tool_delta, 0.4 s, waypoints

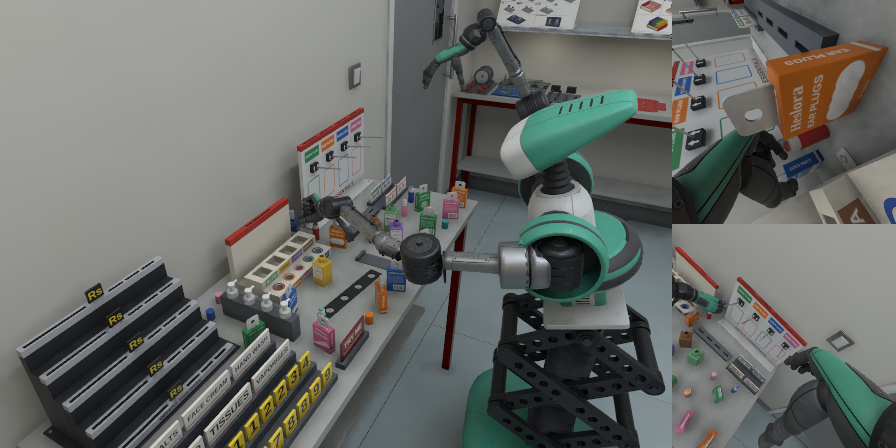R 330 438 1586, 0 100 0, -94 0 34, 96, tips 15 -12 123, 21 106 124, 4 106 125, -13 107 122, -28 104 102. L -140 789 1372, -84 50 21, -29 -9 -95, 18, tips 15 -24 124, 15 -70 126, 6 -43 74, -10 -40 66, -21 -39 60. Base. Camera 1675, -2 51 86, 100 3 0

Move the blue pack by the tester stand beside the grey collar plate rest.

Rt500500500 L503496516500500500499t500500500i500500500m500500500r500500500l500500500 B500500500
